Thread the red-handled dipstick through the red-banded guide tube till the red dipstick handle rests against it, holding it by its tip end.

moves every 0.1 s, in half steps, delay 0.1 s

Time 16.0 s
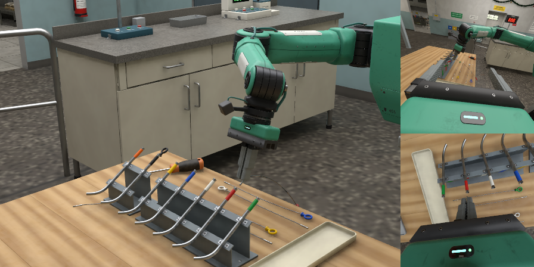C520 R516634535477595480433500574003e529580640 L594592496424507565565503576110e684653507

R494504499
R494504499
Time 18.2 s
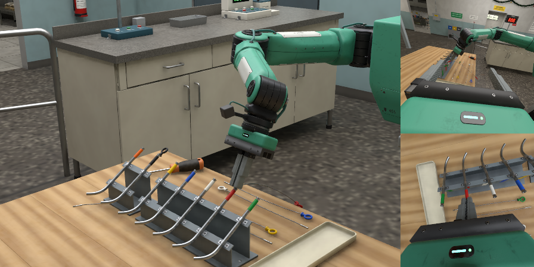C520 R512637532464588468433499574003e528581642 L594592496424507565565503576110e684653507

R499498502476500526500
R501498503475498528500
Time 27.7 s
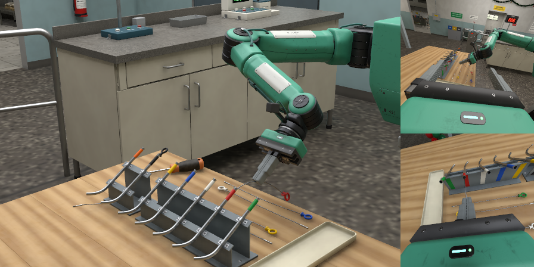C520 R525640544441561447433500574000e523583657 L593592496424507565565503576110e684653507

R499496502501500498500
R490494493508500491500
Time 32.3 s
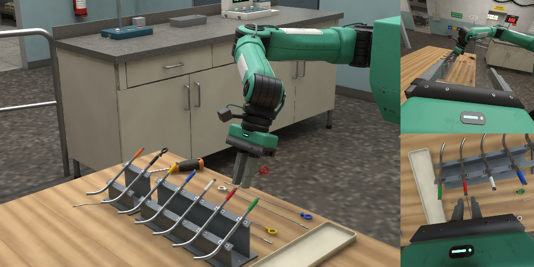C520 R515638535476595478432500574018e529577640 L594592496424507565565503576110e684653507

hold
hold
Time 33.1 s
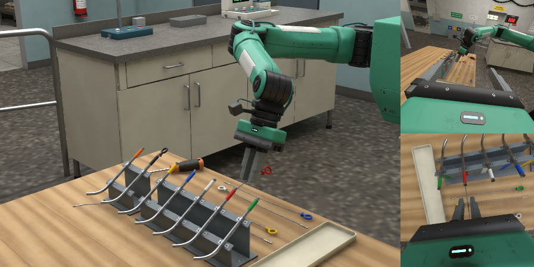C520 R521636540473592473430500571014e527575646 L594592496424507565565503576110e684653507

R515494515
R504500506498498499500
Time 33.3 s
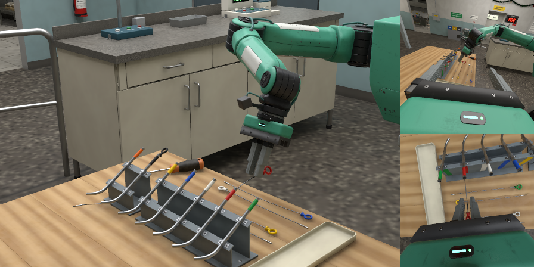C520 R524635543470591470428499569014e526574651 L594592496424507565565503576110e684653507

R501500503
R500498504500500500486
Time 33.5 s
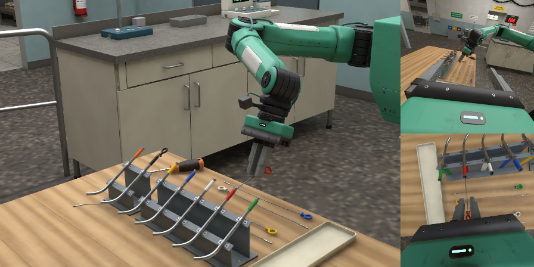C520 R524635543471591470428500569014e525574651 L594592496424507565565503576110e684653507

hold
hold
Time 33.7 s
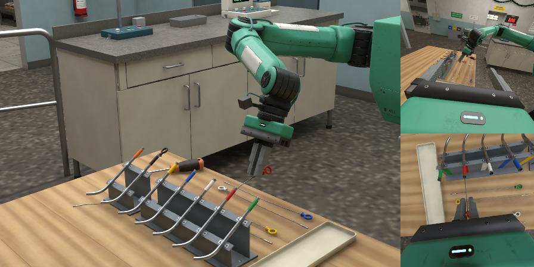C520 R524635543471591470428500569000e525574652 L593592496424507565565503576110e684653507

hold
R495498496503502497500
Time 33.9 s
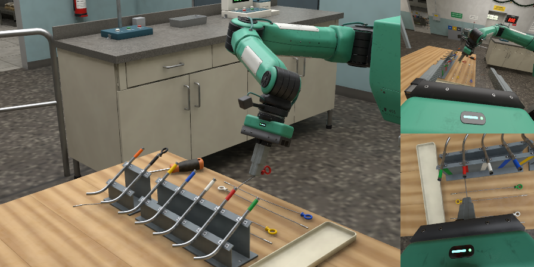C520 R524635543471591470428500569000e525574652 L594592496424507565565503576110e684653507

R485498485510504491500
R475502476514506487500
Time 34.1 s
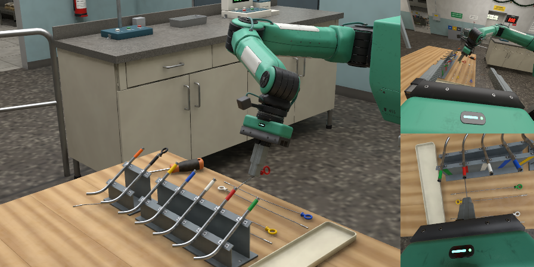C520 R523635542472592472428500570000e525574651 L594592496424507565565503576110e684653507

R474504476515506485500
R475506478516504483500
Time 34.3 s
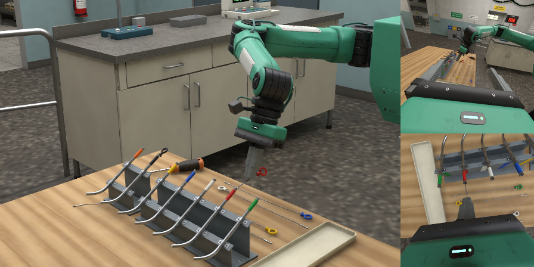C520 R520636539477595478430499571000e527575646 L594592496424507565565503576110e684653507

R476508481516504483500
R480508485512504488518
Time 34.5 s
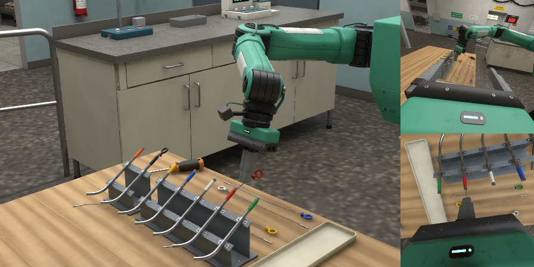C520 R517636536483597484431500572000e529576640 L593592496424507565565503576110e684653507

hold
hold
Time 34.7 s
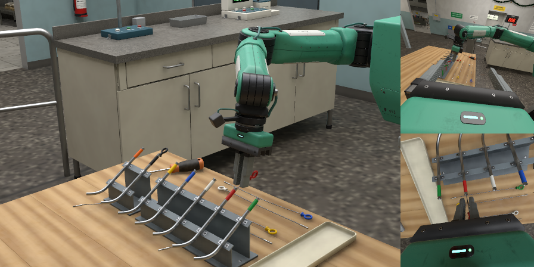C520 R515638535487599489432500573018e532578635 L593592496424507565565503576110e684653507

hold
hold
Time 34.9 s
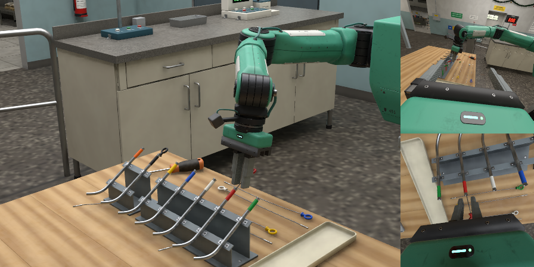C520 R515637535487598488432500573018e532578634 L594592496424507565565503576110e684653507

hold
hold
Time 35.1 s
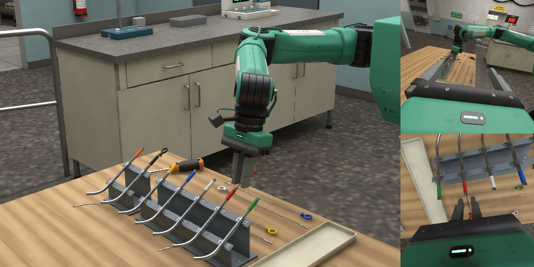C520 R515637535487598488432500573018e532578635 L594592496424507565565503576110e684653507

R502494505489498510518
R506492511478496521500
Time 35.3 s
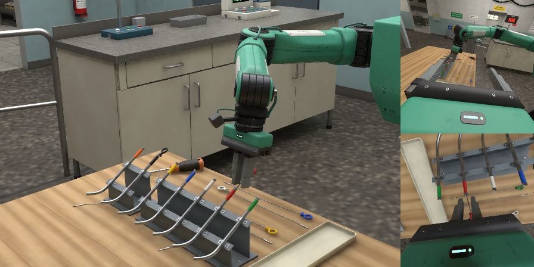C520 R515637535486598487432500573022e532578635 L594592496424507565565503576110e684653507

R515488522474496524500
R522486529474496524500
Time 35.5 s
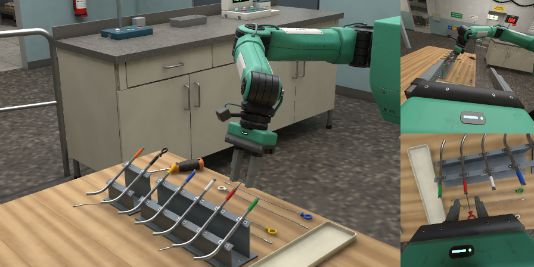C520 R516637536477595478431500572036e530577640 L594592496424507565565503576110e684653507

R529484534474496524500e480478557
R532484538474496524500
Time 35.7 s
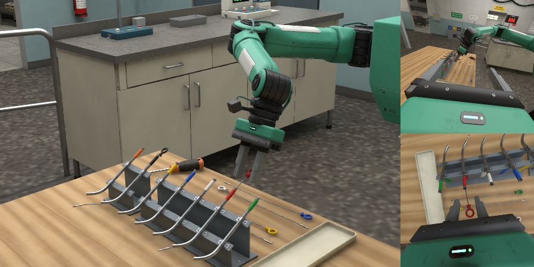C520 R519635539469590469430500571036e527575647 L594592496424507565565503576110e684653507

R531484535474496524500
R525484533474498524500
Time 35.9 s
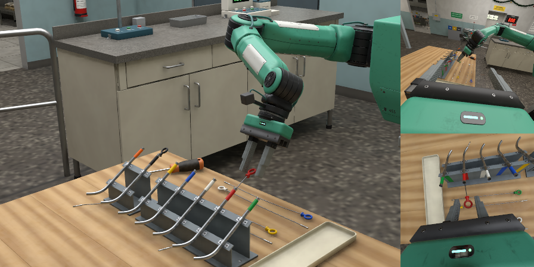C520 R522633543461583460429500570036e525572653 L594592496424507565565503576110e684653507

R518486523476498525500
R513488516477496523500
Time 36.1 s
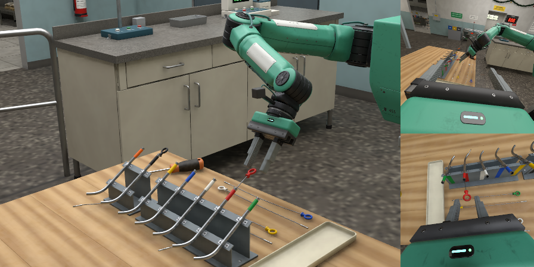C520 R524632546454575453428500570036e523572659 L594592496424507565565503576110e684653507

R508494508486498513500e496502514
R503498503
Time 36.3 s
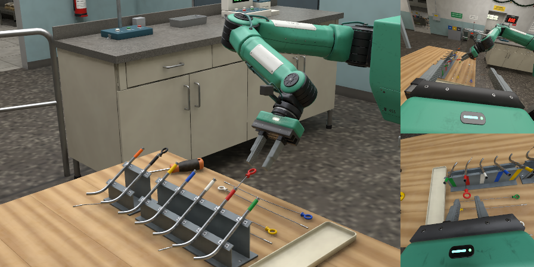C520 R526631547449568446427500569036e523573662 L593592496424507565565503576110e684653507

hold
R501498503500500500464
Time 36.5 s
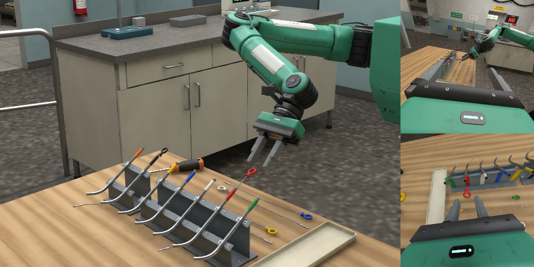C520 R526631547449567446427500569036e523572662 L593592496424507565565503576110e684653507

hold
hold
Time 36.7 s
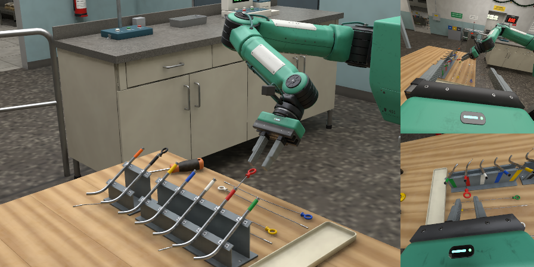C520 R526631547449567446427500569020e523572662 L593592496424507565565503576110e684653507

hold
hold
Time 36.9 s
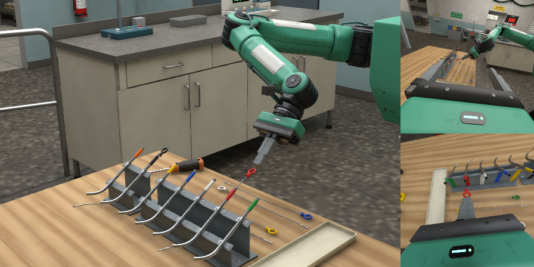C520 R526631547449567446427500569000e523572662 L594592496424507565565503576110e684653507

hold
R500498500
R497500497
R496500494
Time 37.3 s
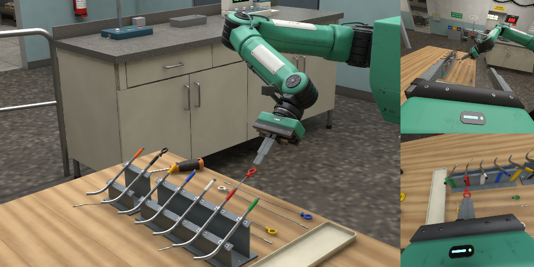C520 R526631547449567446427500569000e523572662 L594592496424507565565503576110e684653507

R495502491
R494502493
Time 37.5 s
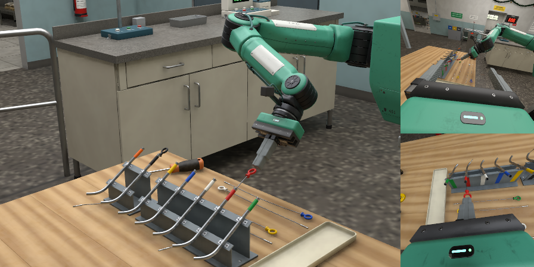C520 R525631545449567446427500569000e523572661 L594592496424507565565503576110e684653507

R496502494
R494500493
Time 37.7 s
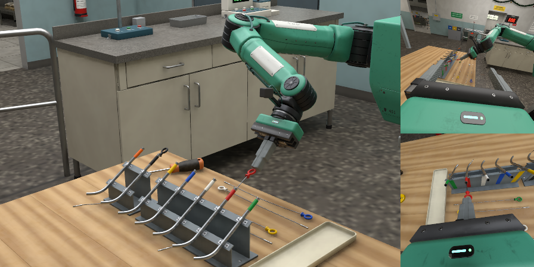C520 R524632544449567446427500569000e523573660 L594592496424507565565503576110e684653507

R494500493
R493500495
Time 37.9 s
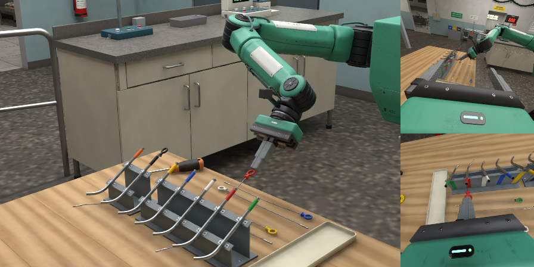C520 R524632543449567446427500569000e523573659 L594592496424507565565503576110e684653507

R493502495
R494502493
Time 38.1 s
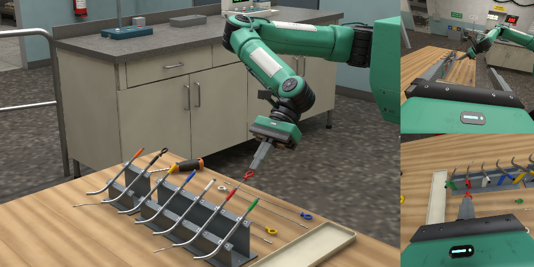C520 R523632543449567446427500569000e523573659 L594592496424507565565503576110e684653507

R494500493
R494500493
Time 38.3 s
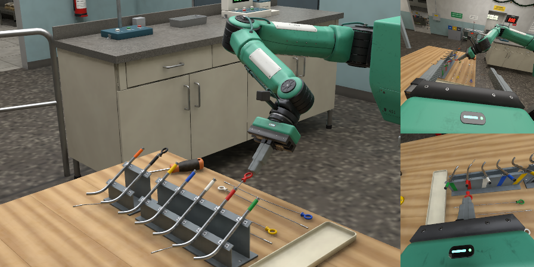C520 R522633542449567446427500569000e523574658 L594592496424507565565503576110e684653507

R496500494
R494500493
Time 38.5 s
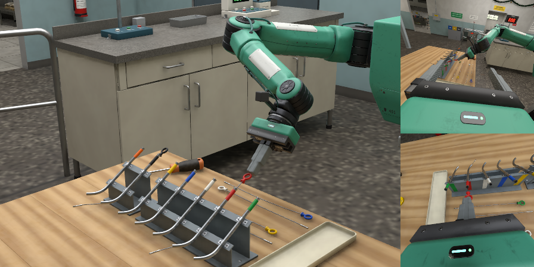C520 R521633541449567446427500569000e523574658 L594592496424507565565503576110e684653507

R494500493
R494500493
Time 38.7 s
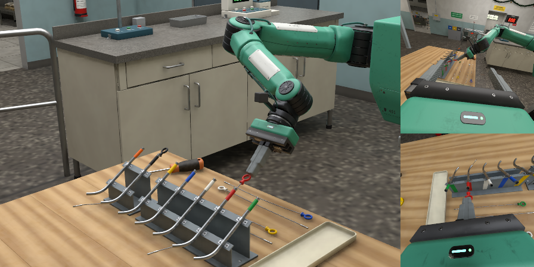C520 R521633539449567446427500569000e524574657 L594592496424507565565503576110e684653507

R493500495
R493500495
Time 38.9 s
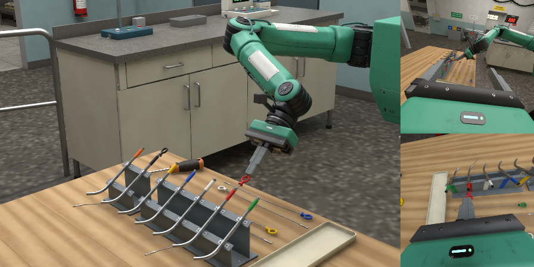C520 R520633538449567446427500569000e524575656 L594592496424507565565503576110e684653507

R494502493
R494502493
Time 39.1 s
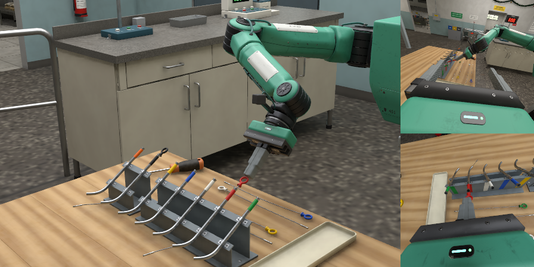C520 R519634538449567446427500569000e524575655 L594592496424507565565503576110e684653507

R493502495
R493502495
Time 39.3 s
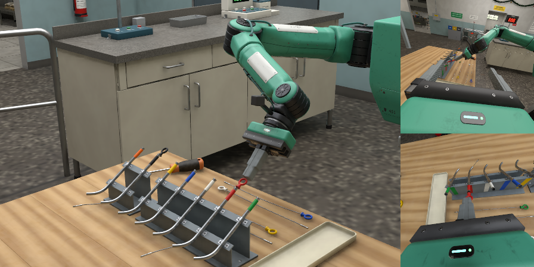C520 R519634537449567446427500569000e524576655 L594592496424507565565503576110e684653507

R495504496
R496502498
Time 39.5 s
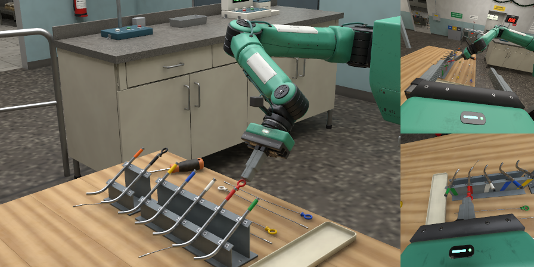C520 R518634536449567446427500569000e524576654 L594592496424507565565503576110e684653507

R500498504
hold
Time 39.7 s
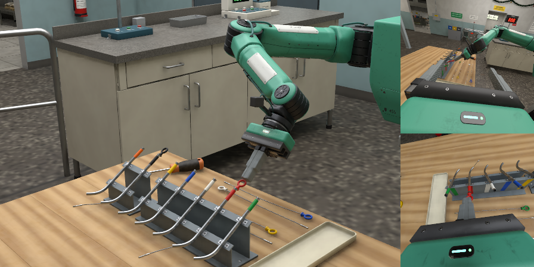C520 R518634536449567446427500569000e524576654 L594592496424507565565503576110e684653507

hold
hold
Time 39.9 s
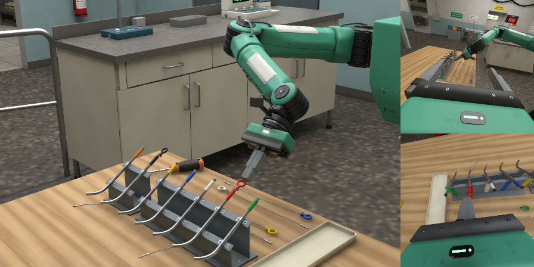C520 R518635536449567446427500569000e524576654 L593592496424507565565503576110e684653507

hold
hold
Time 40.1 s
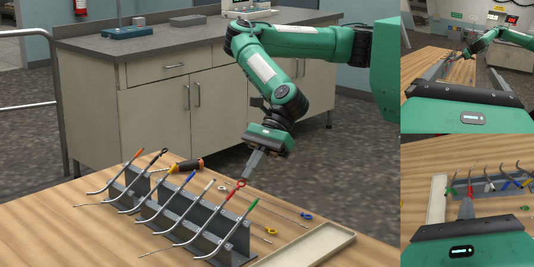C520 R518634536449567446427500569000e524576654 L594592496424507565565503576110e684653507

hold
R513488514
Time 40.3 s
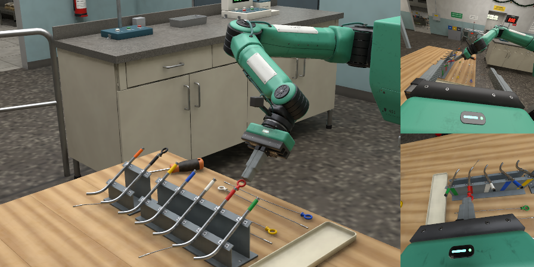C520 R518634536449567446427500569000e524576654 L594592496424507565565503576110e684653507

R527474529500500500533
R540454539503500497500
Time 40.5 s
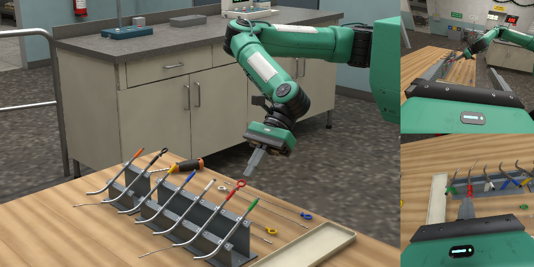C520 R520633538449567446427500569000e524576655 L593592496424507565565503576110e684653507

R545440543507500494540
R546434544508500492534e503452523
